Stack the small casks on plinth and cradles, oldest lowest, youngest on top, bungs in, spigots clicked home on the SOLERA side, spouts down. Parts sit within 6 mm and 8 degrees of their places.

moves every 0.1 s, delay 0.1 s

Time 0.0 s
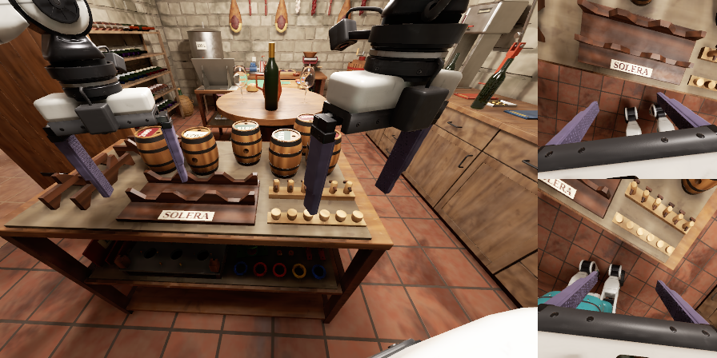C539 R532556299500600500594500533128e602485271 L439565317500600500594500533128e400509254 E481539

hold
R500498500 L500498500
R500492500e500492500 L500492500e500492500
R500485500e500484500 L500485500e500484500
R500479500e500479500 L500479500e500479500
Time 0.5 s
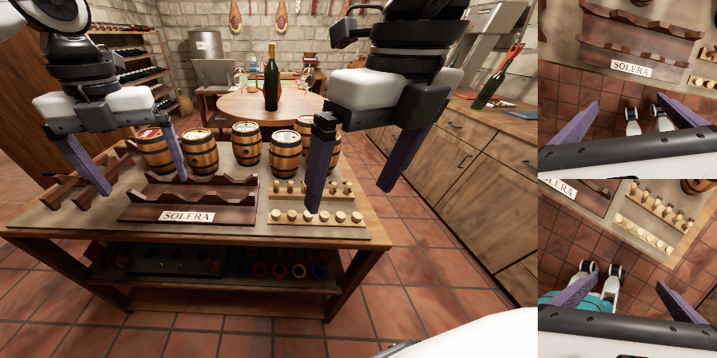C539 R532555299500600500594500533128e602486270 L439564317500600500594500533128e400510253 E481539

R500474500e500478499 L500474500e501478500
R500474500e500478499 L500474500e501478500
R500479500e500479500 L500479500e500479500
R500480500e500479500 L500480500e500479500
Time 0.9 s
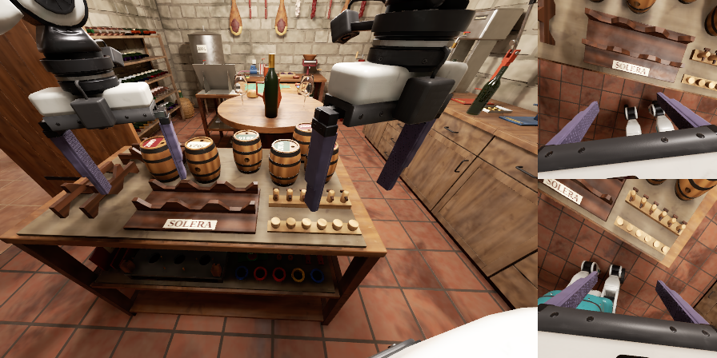C539 R532554299500600500594500533128e602485270 L439563317500600500594500533128e400508254 E481539

R500479500e500479500 L500479500e500479500
R500479500e500479500 L500479500e500479500
R500480500e500479500 L500480500e500479500
R500480500e500479500 L500480500e500479500
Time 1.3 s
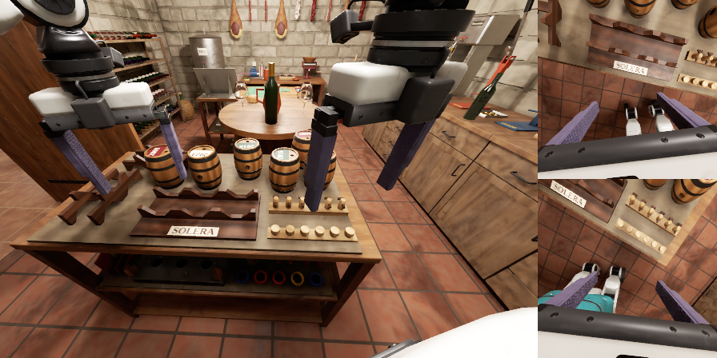C539 R532554299500600500594500533128e602485270 L439563317500600500594500533128e400508254 E481539

R500483500e500480501 L500482500e499480500
R500489500e500483502 L500489500e498485500
hold
L500500500
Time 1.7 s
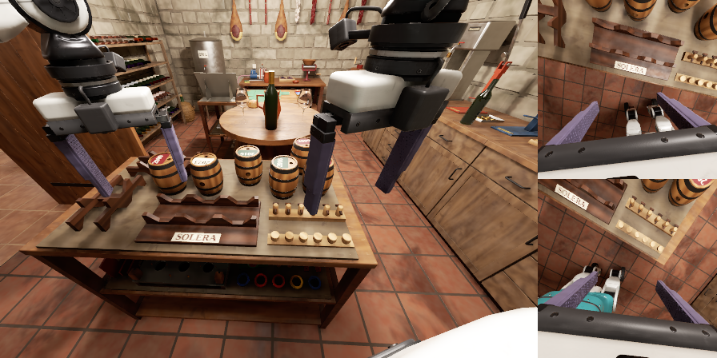C539 R532556299500600500594500533128e602485271 L439565317500600500594500533128e400509254 E481539

hold
hold
hold
hold
R499499500500501501500
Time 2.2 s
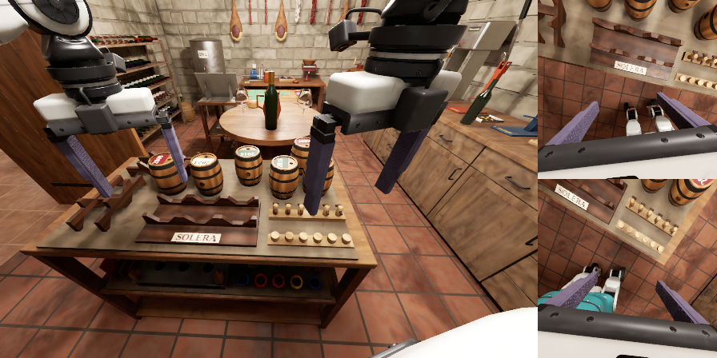C539 R532556299500600500594500533128e602485271 L439565317500600500594500533128e399509254 E481539

R498499498499503502500
R497500497498506504500
R495499496497509507500e508503494
R493498495495512509500e510504491
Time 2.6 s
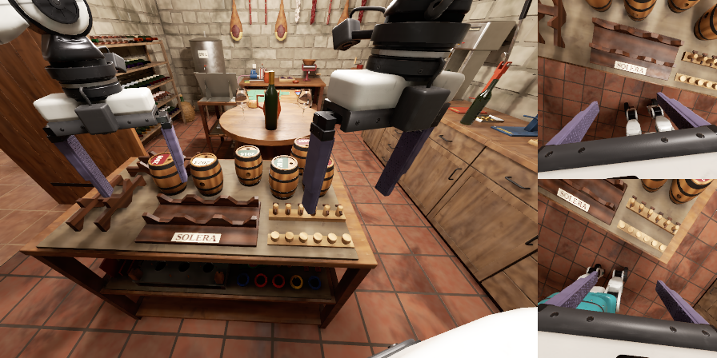C539 R532556298497600499596504528128e603486270 L439565317500600500594500533128e400509254 E481539

R491497493494514511500e512506491
R487495493492517514500e515508490
R485492493490520516500e516510490
R483489494489522517500e517512489
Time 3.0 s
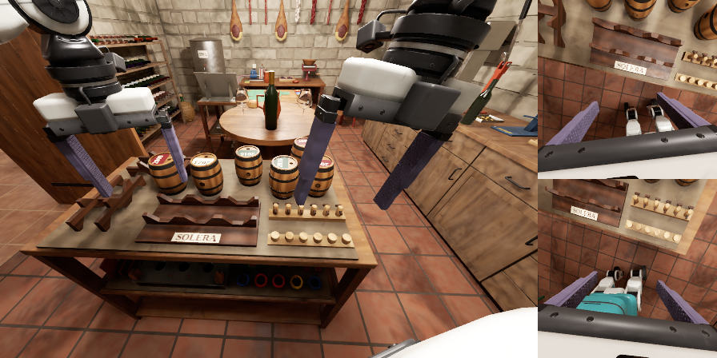C539 R528555296482598493598519510128e608489266 L439565317500600500594500533128e400509254 E481539

R480485495486523519500e518514488
R478479497483525521500e520517489
R478474500480527523500e521520489
R478468502477528525500e521523489
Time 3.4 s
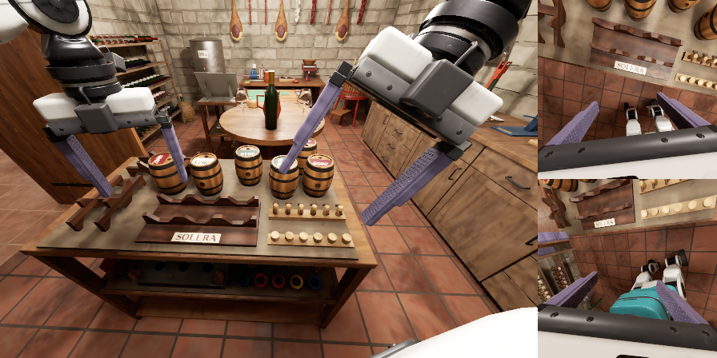C539 R520549294452587486586543472128e616495261 L439565317500600500594500533128e400509254 E481539

R480462505473527526500e521526490
R483457510469526527500e520529493
R487454515465525528500e519531495
R492452520461523529500e517533498
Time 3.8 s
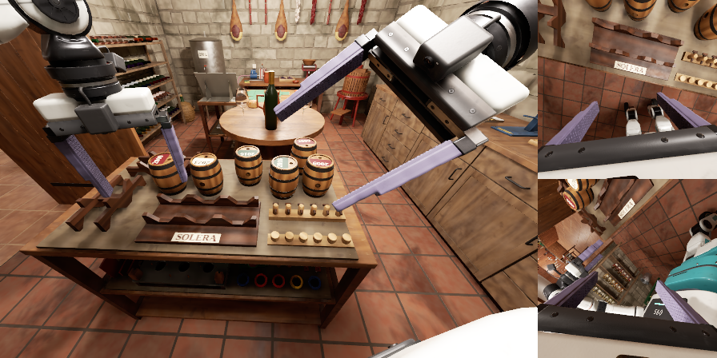C539 R511534295418556486545547425128e625506257 L439565317500600500594500533128e400509254 E481539

R497453524457521530500e515536501
R502457528453517529500e513537505
R505462533450513529500e509535509
R506471536447509528500e506536513
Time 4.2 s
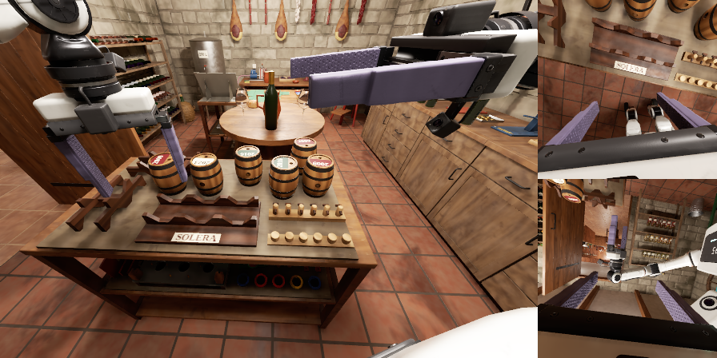C539 R509511306400504500500490401128e632521257 L439565317500600500594500533128e399509254 E481539

R505483537444505526500e503535516
R501495536442501524500e499533520
R493508534441498521500e496529524
R484520530440495518500
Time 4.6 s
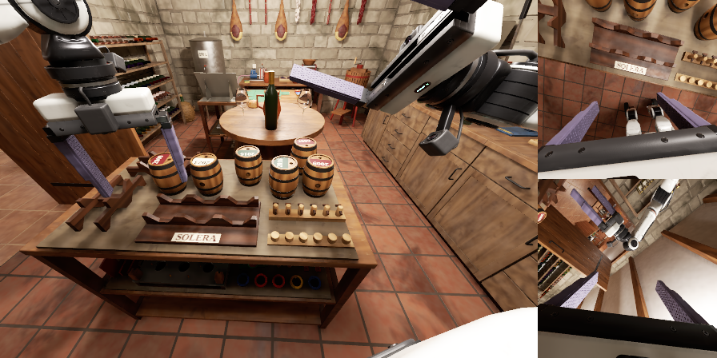C539 R511503322406473520511419442128e633535264 L439565317500600500594500533128e399509254 E481539

R477532523440493514500
R472543518440493509500e488517528
R470552515441495504500e487507527 Le500500500
R474560514445499498500e487500525
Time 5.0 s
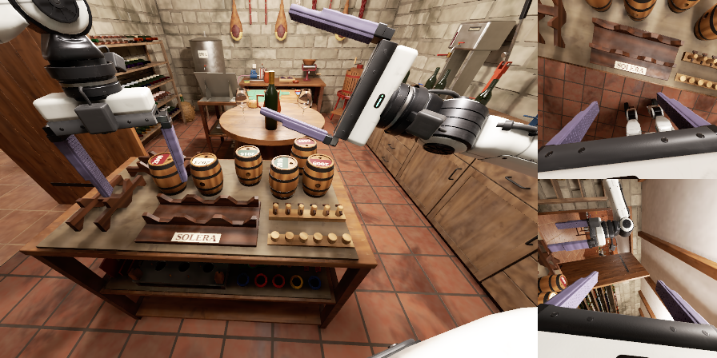C539 R503514332409476534531407519128e629545276 L439565317500600500594500533128e400509254 E481539

R484570515449504492500e489497520
R499572518453510488500e490493515 Le500499500
R514569521459514485500e493490511 Le501500500
R527563521464517483500e494489507
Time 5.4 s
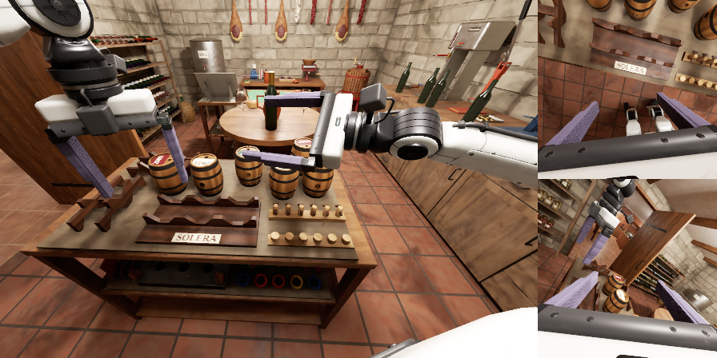C539 R494546340411519542531456584128e623544285 L439566317500600500594500533128e400509254 E481539

R538557518468519482500e495489505
R544551513471520482500e497487503
R548544507473520483500e498488502
R550537502475520484500e497489502
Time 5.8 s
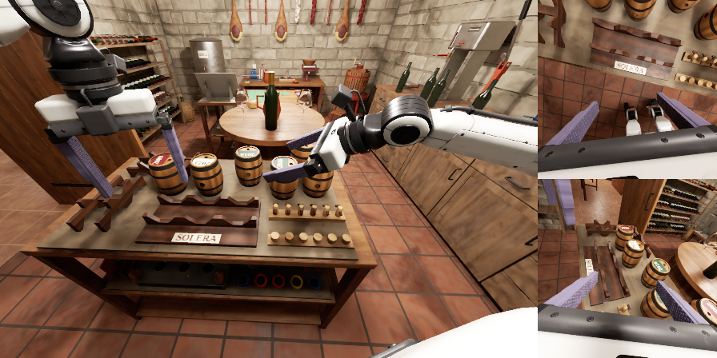C539 R506569347430556544545487588128e622540287 L439565317500600500594500533128e400509254 E481539

R550530496477519485500e498490501
R549523492479518485500e498489501
R547518488481517486500e498488500
R543513486483516487500e498489500
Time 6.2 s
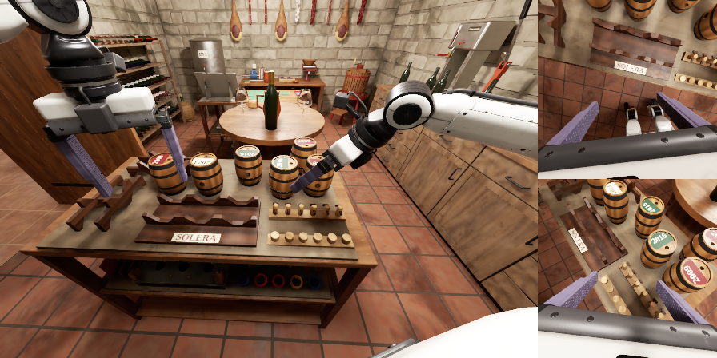C539 R531584346461586532571506570128e621535287 L439565317500600500594500533128e400508253 E481539

R540508485485515488500e498491500
R536504484486513489500e498491500
R532502484488512490500e499492499
R528500486490510491500
